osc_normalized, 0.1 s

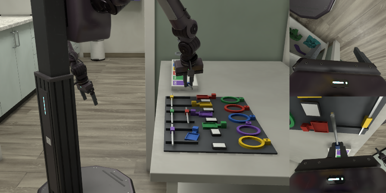R 295 -427 883, 36 32 -88, -79 61 -10, 13. L 220 269 638, 29 0 -96, 0 100 0, 110. Base. Camera -734 -1352 1305, 61 72 -33, 76 -65 -1

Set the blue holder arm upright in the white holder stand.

[0.117, 0.074, 0.023, -0.086, -0.007, 0.056, 1.00, 0.000, 0.000, 0.000, 0.000, 0.000, 0.000, -1.00, 0.000, 0.000, 0.000]
